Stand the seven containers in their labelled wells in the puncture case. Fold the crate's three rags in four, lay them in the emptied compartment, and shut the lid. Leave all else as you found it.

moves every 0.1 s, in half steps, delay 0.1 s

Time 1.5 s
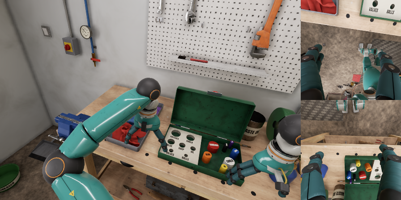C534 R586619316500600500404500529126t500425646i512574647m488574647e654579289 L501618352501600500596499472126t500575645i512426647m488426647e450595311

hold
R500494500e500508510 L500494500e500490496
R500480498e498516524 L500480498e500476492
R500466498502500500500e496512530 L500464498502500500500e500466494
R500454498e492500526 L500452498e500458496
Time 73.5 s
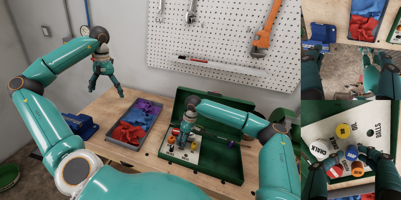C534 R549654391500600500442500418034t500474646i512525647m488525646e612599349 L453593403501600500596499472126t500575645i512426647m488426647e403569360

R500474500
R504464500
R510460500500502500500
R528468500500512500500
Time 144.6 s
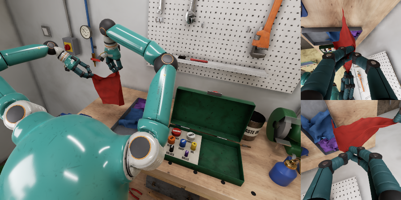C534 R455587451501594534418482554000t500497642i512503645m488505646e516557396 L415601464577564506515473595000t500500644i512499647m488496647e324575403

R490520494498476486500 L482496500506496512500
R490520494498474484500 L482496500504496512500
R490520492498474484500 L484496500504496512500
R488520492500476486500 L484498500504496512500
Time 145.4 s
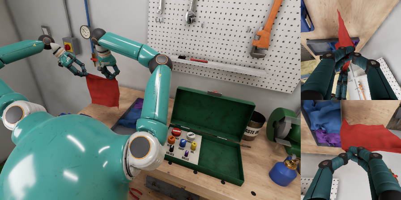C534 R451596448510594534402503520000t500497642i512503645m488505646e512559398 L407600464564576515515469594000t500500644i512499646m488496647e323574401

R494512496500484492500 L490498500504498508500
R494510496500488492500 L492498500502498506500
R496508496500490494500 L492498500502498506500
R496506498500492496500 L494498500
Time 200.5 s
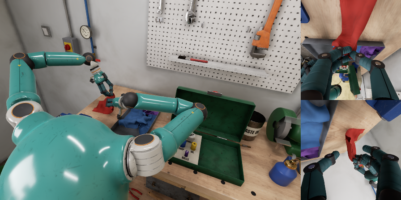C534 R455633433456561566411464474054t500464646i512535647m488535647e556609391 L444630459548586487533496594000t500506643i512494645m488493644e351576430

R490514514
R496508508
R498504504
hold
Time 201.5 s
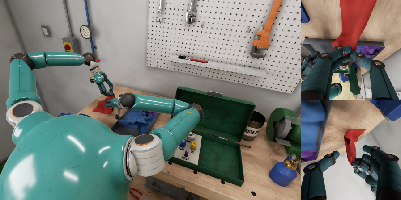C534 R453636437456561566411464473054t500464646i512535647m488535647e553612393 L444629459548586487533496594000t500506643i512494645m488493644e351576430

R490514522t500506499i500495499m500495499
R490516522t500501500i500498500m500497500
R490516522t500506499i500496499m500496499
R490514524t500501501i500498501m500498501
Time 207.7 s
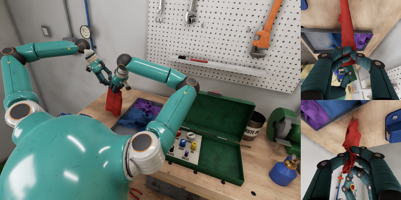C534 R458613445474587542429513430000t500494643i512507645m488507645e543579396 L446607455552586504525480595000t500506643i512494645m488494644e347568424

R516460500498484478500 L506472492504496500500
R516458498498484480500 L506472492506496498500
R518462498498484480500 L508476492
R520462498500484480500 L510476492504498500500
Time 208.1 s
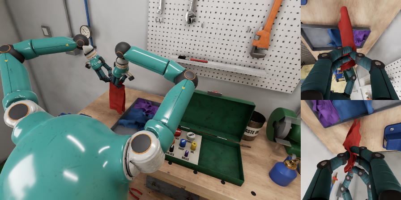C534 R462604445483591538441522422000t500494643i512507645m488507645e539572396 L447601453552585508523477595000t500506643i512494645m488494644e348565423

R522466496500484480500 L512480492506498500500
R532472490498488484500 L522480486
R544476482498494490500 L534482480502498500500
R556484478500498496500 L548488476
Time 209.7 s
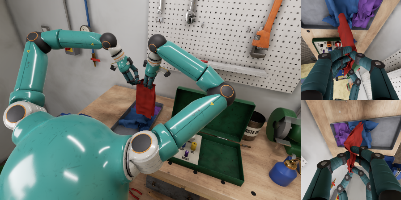C534 R504593426492593536456529415000t500494643i512507645m488507645e566572369 L487593433553584512521473594000t500506643i512494645m488494644e382550426

R520500490 L514502494
hold
R506500498 L500502502
hold
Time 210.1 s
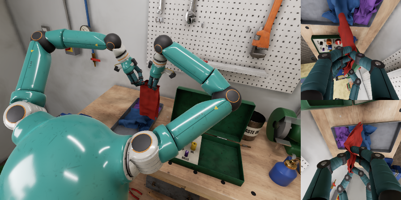C534 R508593424492593536457529415000t500494643i512507645m488507645e568573365 L491593431553584512521473594000t500506643i512494645m488494644e386549426

hold
hold
hold
hold
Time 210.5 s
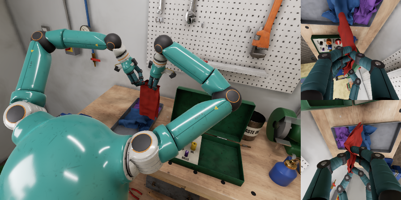C534 R508593424492593536457529415000t500494643i512507645m488507645e568573365 L492593431553584512521473594000t500506643i512494645m488494644e387549426

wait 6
B498496500
B496491500
B494487500
B492482500
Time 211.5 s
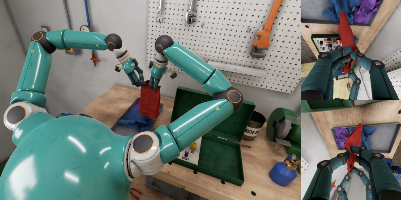C534 R509593423492593535457529415000t500494643i512507645m488507645e570573364 L493593430553584512521473594000t500506643i512494645m488494644e388549424

B490478500
B488474500
B486471500
B485468500
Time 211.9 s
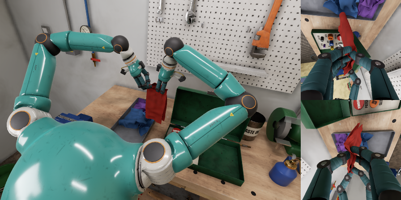C534 R519593415492593535457529415000t500494643i512507645m488507645e577573357 L502593422553584512521473594000t500506643i512494645m488494644e396549418

B484466500
B484465500
B484464500
B483464500
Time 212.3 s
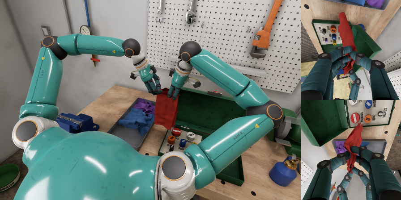C534 R531593403492593536457529415000t500494643i512507645m488507645e590573346 L515593410553584512521473594000t500506643i512494645m488494644e408549407

B483465500
B484466500
B485467500
B486469500
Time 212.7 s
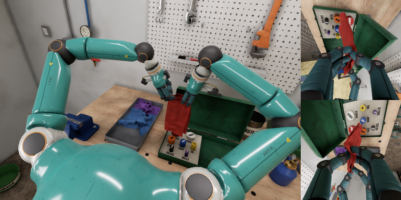C534 R544593392492593536457529415000t500494643i512507645m488507645e603573334 L527593398553584512521473594000t500506643i512494645m488494644e421549395

B488472500
B489476500
B491480500
B493485500
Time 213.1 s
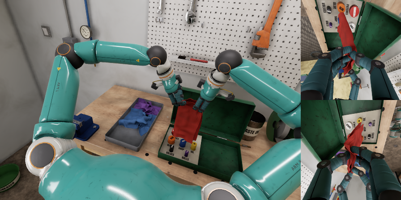C534 R554593383492593536457529415000t500494643i512507645m488507645e613573325 L538593390553584512521473594000t500506643i512494645m488494644e431549386

B495489500
B497494500
hold
hold
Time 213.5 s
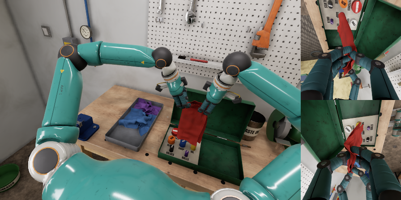C534 R558593380492593536457529415000t500494643i512507645m488507645e617573321 L541593387553584512521473594000t500506643i512494645m488494644e436549382

R498500502500500500500 L498500502500500500500
hold
hold
hold
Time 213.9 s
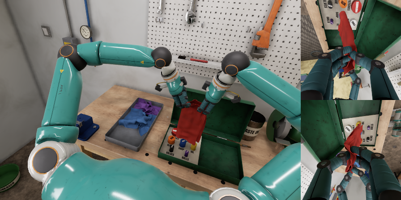C534 R557593380492593535457529414000t500494643i512507645m488507645e617573322 L541593387553584512521473594000t500506643i512494645m488494644e436549382

hold
hold
hold
hold
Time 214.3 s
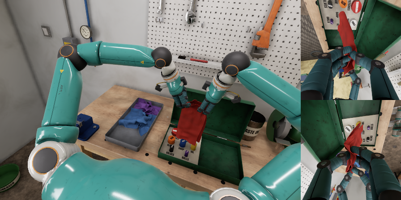C534 R557593380492593536457529415000t500494643i512507645m488507645e617573322 L541593387553584512521473594000t500506643i512494645m488494644e436549382

hold
hold
hold
hold
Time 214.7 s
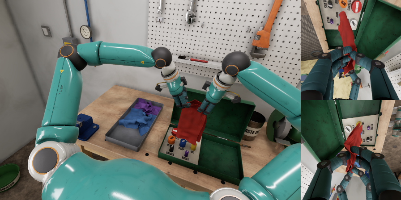C534 R557593380492593536457529415000t500494643i512507645m488507645e617573322 L541593387553584512521473594000t500506643i512494645m488494644e436549382

hold
hold
hold
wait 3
R504500498 L500502500
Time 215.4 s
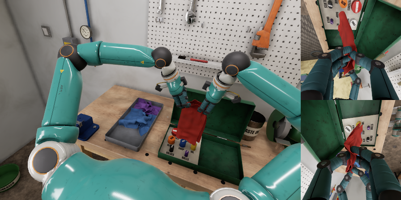C534 R557593380492593536457529415000t500494643i512507645m488507645e617573322 L541593387553584512521473594000t500506643i512494645m488494644e436549382

R506500496 L504502498
R512500494 L510502496
R518500492 L516502492
R524502488 L522500488500500502500
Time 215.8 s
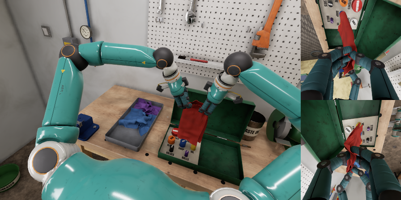C534 R559593379492593536457529415000t500494643i512507645m488507645e618573320 L543593386553584512521473594000t500506643i512494645m488494644e437549382

R528502486 L528500486
R534500482 L534502484502500502500
R540500480 L540502480
R542500478 L544502478
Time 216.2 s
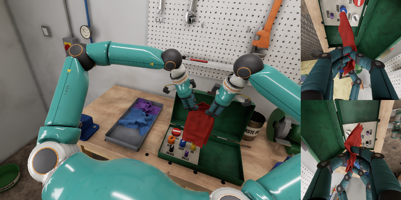C534 R565593376492593536457529415000t500494643i512507645m488507645e621574314 L549593383552585513521473594000t500506643i512494645m488494644e444548381

R542502478 L544502478500500502500
R542502478 L544500478
R542500478 L544500476502498502500
R542500478 L544500476
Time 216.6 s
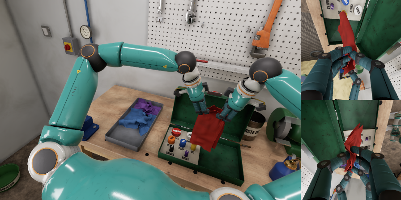C534 R575594371492593536457529415000t500494643i512507645m488507645e625576304 L559593378551585513521473594000t500506643i512494645m488494644e454547378

R544500478500500502500 L546500478500500502500
R544502480 L546502478500500502500
R542504478 L544504478502500502500
R540512478 L540512478
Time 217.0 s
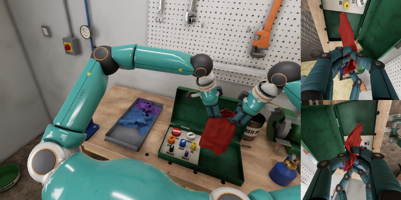C534 R584594366491593536456529415000t500494643i512507645m488507645e627578293 L569593373549586514521473594000t500506643i512494645m488494644e465547374

R536520480 L538520480
R530528484 L532530484500500500500
R522536486 L524536486e524506490
R516536490 L516534490
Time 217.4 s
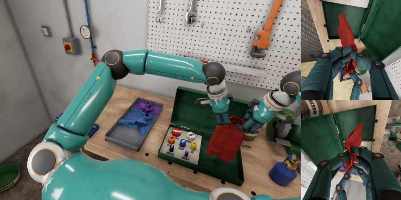C534 R592599362491593536456529415000t500494643i512507645m488507645e627578282 L577599368549586514522473594000t500506643i512494645m488494644e474549371

R512530492 L510530492
R508524494 L508526496
R506520496 L506520496
R506514498 L504514496
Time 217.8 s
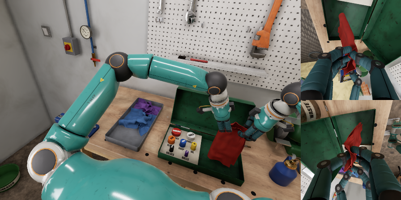C534 R594606361491593536456529415000t500494643i512507645m488507645e626578275 L579605367549586514521473594000t500506643i512494645m488494644e477550370

R504506498 L502508498
hold
R500502500 L500502500
hold
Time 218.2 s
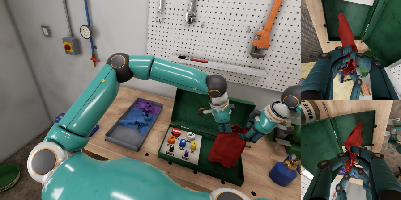C534 R595607360491593536456529415000t500494643i512507645m488507645e626578273 L580606366549586514521473594000t500506643i512494645m488494644e478551370

R500500500
hold
hold
hold
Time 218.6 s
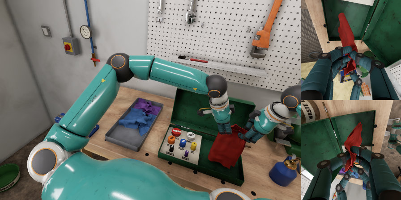C534 R595607360491593536456529415000t500494643i512507645m488507645e626578273 L580606366549586514521473594000t500506643i512494645m488494644e478551370

R502502500 L500502502
R504504502500498502500 L500506502
R506508502 L502512504
R510512504502500502500 L502516506
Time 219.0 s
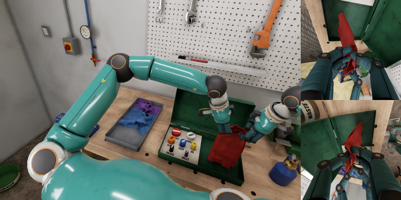C534 R595608361490593536457528414000t500494643i512507645m488507645e626578273 L580607367549586514521473594000t500506643i512494645m488494644e478551370

R512516508502500504500 L502520512
R512520512502500504500 L504526516
R514524518 L506530522
R514526522 L506530526
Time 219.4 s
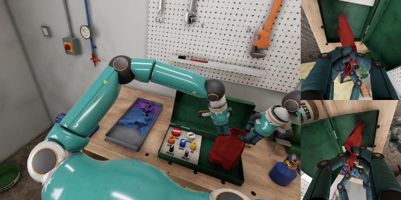C534 R598612363487592537456528415000t500494643i512507645m488507645e625578272 L581612369549586514521473594000t500506643i512494645m488494644e479553372

R514526524t500515492 L506530528
R514526526 L506528530
R512524526 L506528530
R512524526 L508528530
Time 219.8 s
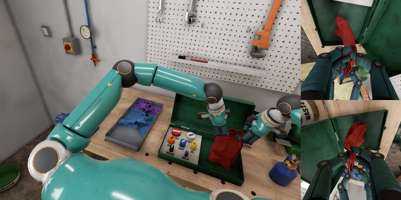C534 R600618369487592537456528415000t500494643i512507645m488507646e627579275 L583618375549586514521473594000t500506643i512494645m488494644e481558374

R514524526 L508530530
R514524526 L508528530
R514524528 L508528530
R512524528 L506528532502500502500
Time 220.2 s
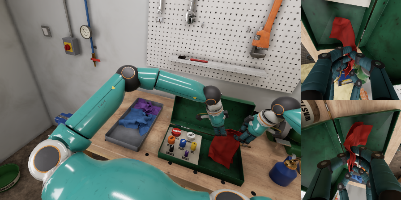C534 R602624374487592537456528415000t500494643i512507645m488507646e628581280 L586624381549586514521473594000t500506643i512494645m488494644e483563376

R512524528 L506528530
R514524526 L508528530
R514524526 L508528532
R512524528e502508522 L508528530
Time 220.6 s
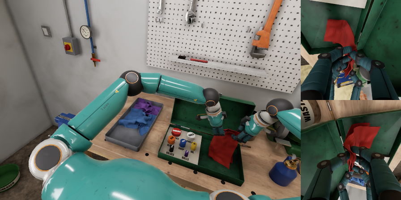C534 R605629381487592537456528415000t500494643i512507645m488507646e629584286 L588629387549586514522473594000t500506643i512494645m488494644e485569378

R514524528e500504524 L506528530
R512522528 L506526532
R512524528 L508526532
R514524526 L508528530
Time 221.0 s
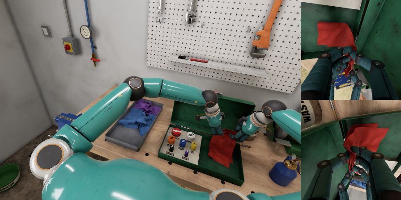C534 R607635387488592537456528415000t500494643i512507645m488507646e629586291 L590635393549586514522473594000t500506643i512494645m488494644e488575379

R512522524 L506526528
R512520522 L506522524
R510516518 L504518520
R508510514 L502514516
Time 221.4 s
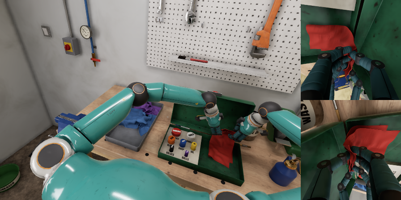C534 R609640392488592537456528415000t500494643i512507645m488507646e630589296 L592640398549586514522473594000t500506643i512494645m488494644e490581379

R506506508 L502510512
R506504504 L500508510
R504502502
hold
